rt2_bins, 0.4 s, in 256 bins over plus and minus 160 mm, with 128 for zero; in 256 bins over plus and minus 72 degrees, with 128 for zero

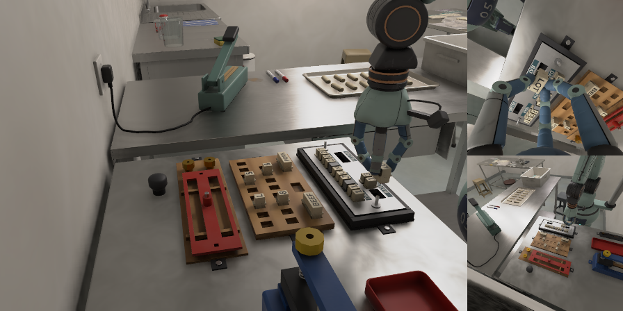R 267 -50 79, -2 -1 -100, 99 10 -2, 13, tips 0 -27 150, 7 4 146, -7 4 146. Base. Camera 560 527 420, -6 -89 -46, -100 8 -3

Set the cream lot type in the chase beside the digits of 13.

0 127 129 121 128 128 128 255 128 128 128 128 128 128 128 128 128 128 128 128
